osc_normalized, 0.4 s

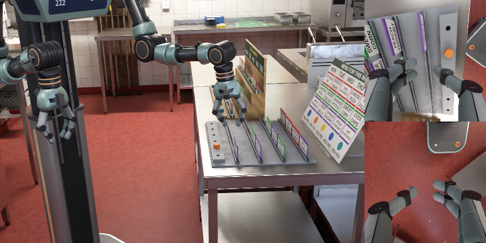R 277 -241 169, 0 0 -100, -2 100 0, 26, tips 0 -22 146, 12 21 147, -12 21 147. L 547 249 119, 10 8 -99, -86 -50 -13, 27, tips 0 22 146, 12 -22 147, -12 -21 146. Base. Camera 1246 -823 594, -61 71 -35, 77 64 -4

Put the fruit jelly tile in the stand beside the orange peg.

[0.000, -0.002, 0.000, 0.000, 0.000, 0.000, 0.59, 0.000, 0.000, 0.000, 0.000, 0.000, 0.000, 0.000, 0.000, 0.000, 0.220, -0.203, -0.117, -0.006, -0.036, 0.222, 0.58, 0.000, 0.000, 0.000, 0.000, 0.000, 0.000, 0.000, 0.000, 0.000, 0.000, 0.000, 0.000]
